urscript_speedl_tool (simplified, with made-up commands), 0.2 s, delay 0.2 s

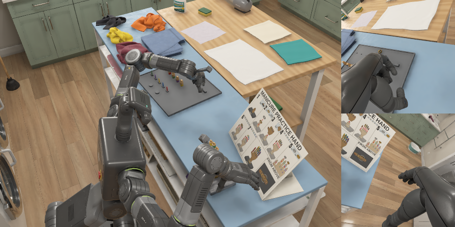R 166 974 684, 0 100 0, 97 0 24, 96, tips 15 -12 123, 21 106 124, 4 106 125, -13 107 122, -28 104 102. L 109 1162 1438, 21 97 -11, -27 -5 -96, 18, tips 17 -24 106, 17 -70 108, 6 -44 74, -10 -40 66, -21 -39 59. Base. Camera 1296, -4 68 73, 100 5 0

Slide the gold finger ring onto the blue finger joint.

right: speedl(in_tool([0.002, 0.000, 0.000, 0.00, 0.00, 0.00]), a=5)
right: rq_move(0)
right: set_thumb([0.000, 0.000, 0.000])
right: set_index([0.000, 0.000, 0.000])
right: set_middle([0.000, 0.000, 0.000])
right: set_ring([0.000, 0.000, 0.000])
right: set_little([0.000, 0.000, 0.000])
left: speedl(in_tool([-0.045, -0.234, 0.038, 0.09, -0.06, -0.42]), a=5)
left: rq_move(206)
left: set_thumb([0.000, 0.000, 0.000])
left: set_index([0.000, 0.000, 0.000])
left: set_middle([0.000, 0.000, 0.000])
left: set_ring([0.000, 0.000, 0.000])
left: set_little([0.000, 0.000, 0.000])
set_base([0.000, 0.000, 0.00])
